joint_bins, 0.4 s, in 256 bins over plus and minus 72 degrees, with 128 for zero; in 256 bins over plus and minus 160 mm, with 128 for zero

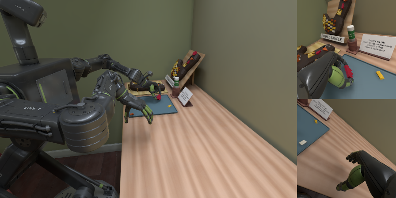R joints 88 10 -88 115 52 -94 91, 400 71 87, -1 0 -100, 98 20 -1, 88, tips 15 -5 124, 21 98 125, 4 98 126, -12 99 122, -28 99 105. L joints 56 85 -70 120 31 -71 124, 463 453 39, 42 -11 -90, -39 -92 -7, 29, tips 15 -16 124, 15 -75 125, 6 -45 63, -10 -42 56, -22 -42 51. Torso joints 343. Base. Camera 538 -524 461, -13 90 -41, 99 13 -4

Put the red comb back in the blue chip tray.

128 128 128 128 128 128 128 234 128 128 128 128 128 128 128 128 128 128 128 128 128 128 128 118 137 122 129 107 155 159 36 128 128 128 128 128 128 128 128 128 128 128 128 128 128 128 128 128 128 128
